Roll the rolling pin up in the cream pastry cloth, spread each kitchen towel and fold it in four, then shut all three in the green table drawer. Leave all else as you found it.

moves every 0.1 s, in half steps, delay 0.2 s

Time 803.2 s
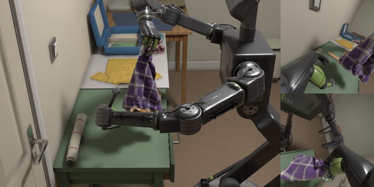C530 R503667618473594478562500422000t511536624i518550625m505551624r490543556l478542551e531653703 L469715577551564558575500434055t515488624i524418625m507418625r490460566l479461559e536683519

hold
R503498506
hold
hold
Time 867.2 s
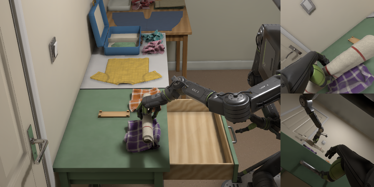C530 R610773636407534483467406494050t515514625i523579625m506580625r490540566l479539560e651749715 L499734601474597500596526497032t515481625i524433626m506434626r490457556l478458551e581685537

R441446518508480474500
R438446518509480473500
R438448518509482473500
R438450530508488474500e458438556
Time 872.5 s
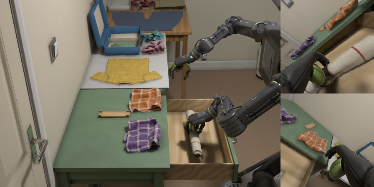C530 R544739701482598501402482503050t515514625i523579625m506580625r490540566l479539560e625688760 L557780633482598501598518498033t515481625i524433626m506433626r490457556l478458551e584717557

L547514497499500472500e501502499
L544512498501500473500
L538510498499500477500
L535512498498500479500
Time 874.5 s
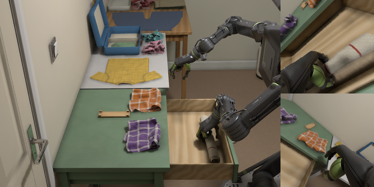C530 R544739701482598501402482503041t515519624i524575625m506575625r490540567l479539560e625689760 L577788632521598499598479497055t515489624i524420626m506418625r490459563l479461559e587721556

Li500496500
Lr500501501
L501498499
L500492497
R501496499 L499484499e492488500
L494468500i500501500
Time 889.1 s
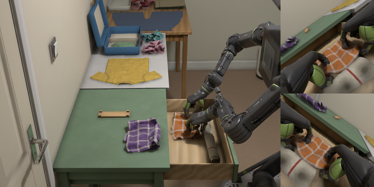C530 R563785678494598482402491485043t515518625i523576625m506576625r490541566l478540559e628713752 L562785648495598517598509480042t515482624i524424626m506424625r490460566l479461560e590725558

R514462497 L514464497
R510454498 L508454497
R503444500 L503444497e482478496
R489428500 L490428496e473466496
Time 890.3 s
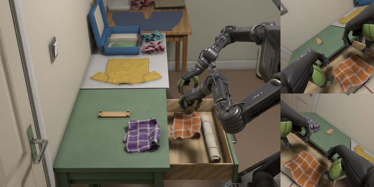C530 R552747673494598482402491485043t515518625i523576625m506576625r490541566l478540559e619700754 L551747640495598518598509481042t515482624i524424626m506424625r490460566l479461560e581707550

R440488415 L440486418500500503500
R439486417500500503500 L440488418e525468441
R437486415 L439488419e523466450
R438488414 L439486419
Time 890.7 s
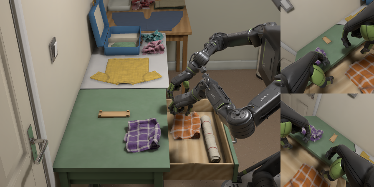C530 R538745654494598483402491485043t515518625i523576625m506576625r490541566l478540559e600705739 L538745623494598518598510480042t515482624i524424626m506424625r490460566l479461560e586701536

R440488415 L440486418
R439488417 L440488418500500503500
R439490419e458488410 L441490422
R443498432499500504500e468488420 L445498433
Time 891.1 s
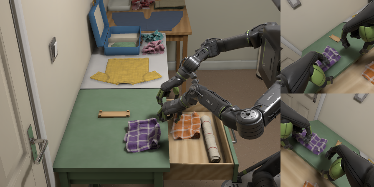C530 R524742636493598483402491485043t515518625i523576625m506576625r490541566l478540559e587706720 L524742605493598518598510480042t515482624i524424626m506424625r490460566l479461560e591695526

R451510447e480494434 L452510449
R461528471 L462528470
R470540491 L471538489
R479536502 L483534500
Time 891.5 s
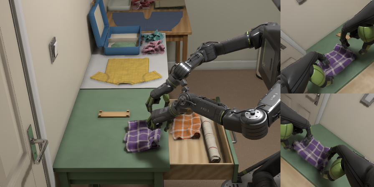C530 R512744621492598483402489484043t515518625i523576625m506576625r490541566l478540559e580704702 L512744591492598518597511480042t515482624i524424626m506424625r490460566l479461560e594692522

R489522503 L489520503
R497508503 L496508502
R500502503 L501502501
hold
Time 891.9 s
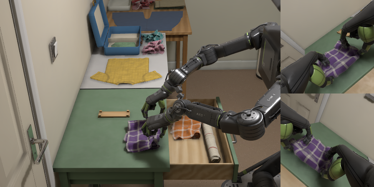C530 R508750620492598483402489484043t515518625i523576625m506576625r490541566l478540559e580706697 L507750590493598518597511480042t515482624i524424626m506424625r490460566l479461560e592695525

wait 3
R502498504 L502496504
R503498506 L503494506
hold
L502496504
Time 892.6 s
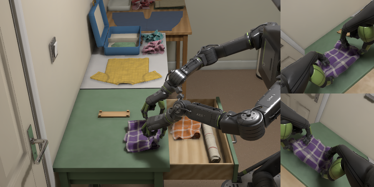C530 R507751621491598483402489485043t515518625i523576625m506576625r490541566l478540559e580706697 L508751590492598518597511480042t515482624i524424626m506424625r490460566l479461560e592696525

hold
L501498501
R501502501 L501504501
R504518501 L501520501
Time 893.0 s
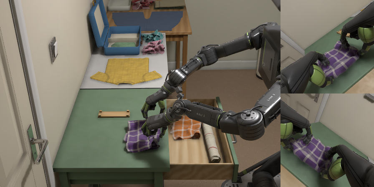C530 R508751621491598483402489485043t515518625i523576625m506576625r490541566l478540559e580706697 L508750591492598518597511480042t515482624i524424626m506424625r490460566l479461560e592696526

R504532501 L500532503
R504534501 L500534503
R503526500 L503530503
R501522501 L503520500
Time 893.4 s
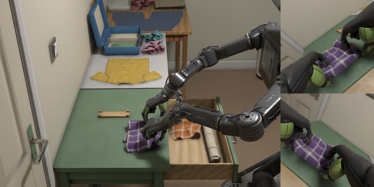C530 R508756621492598483402489485043t515518625i523576625m506576625r490541566l478540559e581708697 L507756591492598518597511480042t515482624i524424626m506424625r490460566l479461560e592698527

R501514501 L503508500
R503506500 L501500501
R503502500 L503500503
R501502501 L503500503
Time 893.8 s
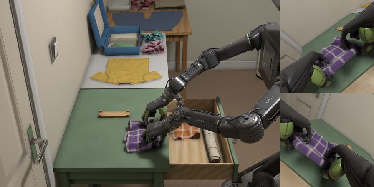C530 R508760621491598483402489485043t515518625i523576625m506576625r490541566l478540559e582711696 L507760591492598518597511480042t515482624i524424626m506424625r490460566l479461560e592700527

R501502501 L502500504
R501502501t500501500 L500502503
hold
hold
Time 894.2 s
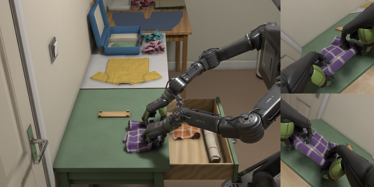C530 R508761621491598483402489485043t515518625i523576625m506576625r490541566l478540559e582711696 L507760591492598518597511480043t515482624i524424626m506424625r490460566l479461560e592700528

Rt500505500i500495500m500495500 Lt500496500i500506500m500505500
hold
Rt500505500i500495500m500495500 Li500506500m500505500
Rt500505500i500496500m500495500 Lt500496500i500506500m500505500
Rt500505500i500496500m500495500 Lt500496500i500506500m500505500
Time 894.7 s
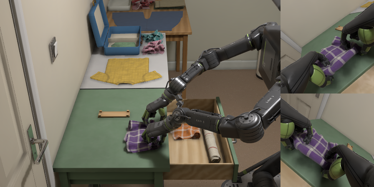C530 R508761621492598483402489485037t515520625i523572625m506572625r490541566l478540559e582711695 L507760591492598518597511480037t515480624i524429626m506428625r490460566l479461560e592700528

Rt500505500i500496500m500495500 Lt500496500i500506500m500505500
Rt500505500i500496500m500494500 Lt500495500i500506500m500505500
Rt500506500i500496500m500494500 Lt500495500i500506500m500505500
Rt500506499i500495500m500494499 Lt500495500i500507500m500505500
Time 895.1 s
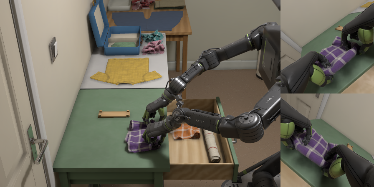C530 R508761621491598483402489485027t515525625i523567625m506567626r490541566l478540559e582711695 L507760591492598518597511480028t515478624i524436626m506433625r490460566l479461560e592700528

Rt500506499i500495500m500494499 Lt500495500i500507500m500505500
Rt499505500i500495500m500494500 Lt500495500i500507500m500506500
Ri500495500m500495500 Lt500494500i500508499m500506500
Rt499505500i500495500m500494500 Lt500494500i500508498m500506500
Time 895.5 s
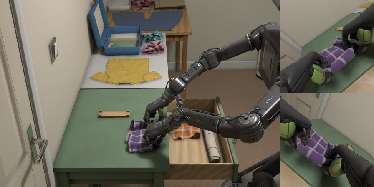C530 R508761621491598483402489484016t516530624i523561625m507561625r490541566l478540559e582711695 L507760591492598518597511480017t515473625i524444626m506438626r490460566l479461560e592700528

Rt500507499i500495500m500493499 Lt499493499m500507499
Rt500508499i500494500m499493499 Lt499492499m500507499
Rt500504499i500494500m499499499 Lt499496499m500507499
Ri500493499 Lt500492498i499503499m499504498
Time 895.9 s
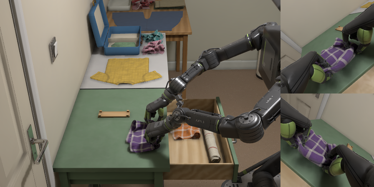C530 R508761621491598483402488484009t515532625i524556626m507557626r490541566l478540559e582711695 L507760591492598518597512480007t516470625i525452625m507444626r490460566l479461560e592700528

Rt500508498i499496498m500495498 Lt501483495i497507497m499507496r500500498l500499498
Rt501517495i498493497m500491497r500500498l501500499 Lt502475491i496510496m499511494r500500497l501500497
Rt502525491i497490495m499488494r500500497l501500497 Lt502473490i496511495m499511494r500500497l501500497
R503498503t502528489i496488495m499488494 L503500500r500500497l501499497
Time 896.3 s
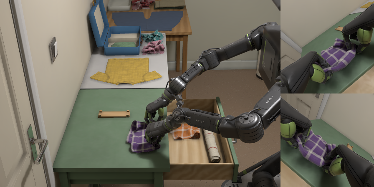C530 R508761621491598483402488484007t515532625i524551626m506556626r490541566l478540559e582711695 L507760591492598518597512480003t516468625i524453625m506447625r490460566l479461559e592701528

R503492503t502526490i496489495r500500497l501500498 L503492500i494510495r500500497l500500498
R500482503r500500497l500500498 L503482500r500500497l500500498
R500472503r500500497l500500498 L501472501r500500497l500500498
R501468501r500500497l500500498 L501468501l500499498
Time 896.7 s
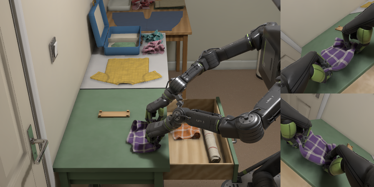C530 R508761621491598483402489484001t515536625i523552626m507551624r490540563l479540556e582711696 L507760591492598518597511480000t516466625i526453625m506450624r490460561l479460555e592700528

R503470500r500500497l500501498 L503470503r500499497l500499498
R503478503l500501498 L501478501
Rr500501498l500501498 L501488501l500499499
R501496501 Lr499499499l500499499
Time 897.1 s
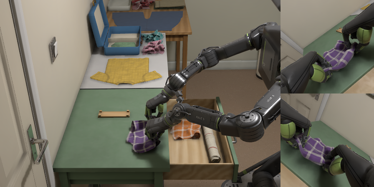C530 R508755621491598483402489485001t515536625i523552626m508551624r491540559l479540554e581709696 L507754591492598518597511481000t516465625i527452625m506450624r490460558l479460553e592698527

Rr499501498l500501499
Rr499501499l500501499 Lr500498499
hold
R507496501r500502499 L507496501
R516494501 L516494501
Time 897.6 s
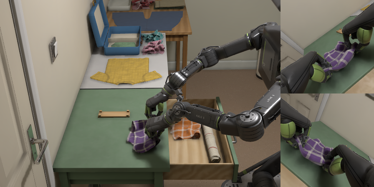C530 R508754621491598483402489485001t515536625i523552626m508551624r490542557l478542551e581709697 L507753591492598518597511480000t516465625i527452625m506450624r490458556l478458551e592698527

R527490501 L527490501
R545484502 L544484500
R559480501500502500500 L559482501
R569482500e508504527 L571486501
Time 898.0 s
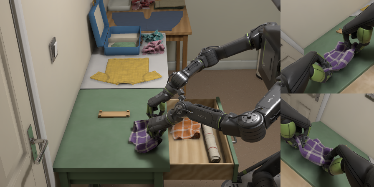C530 R511753621491598483402489485001t515536625i523552626m508551624r490543556l478542551e581709698 L510752591492598518597511480000t516465625i527452625m506450624r490457556l478458551e593697525

R574490498 L575494500499502501500
R575504500500500503500 L575504500499502504500
R572518500 L571518501499500504500e536504474
R566530500500500506500 L567530503499500504500
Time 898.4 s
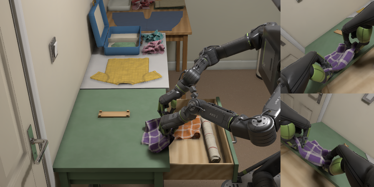C530 R525750620491598483402488486001t515536625i523552626m508552624r490543556l478542551e584711704 L524750591491598518597512480000t516465625i527452625m506450624r490457556l478458551e601697517

R557540499500500506500 L557540501500500506500
R541552500500500506500 L544552500
R528558499e521528504 L530558501500500503500
R521564501500500503500e520526500 L518564501500502503500
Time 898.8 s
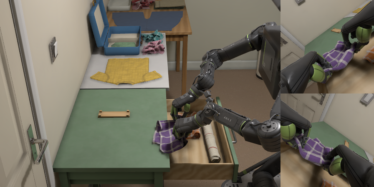C530 R539756620487598483402484486001t515536625i523552626m508552624r490543556l478542551e589718707 L538756590487598517597516480000t516465625i527452625m506450624r490457556l478458551e609700513

R514566502502500504500e523526497 L516566501500502503500
R513564501e524528495 L516564501500500503500
R516560501e521526495 L516560501
R520554502e520524497 L518554501
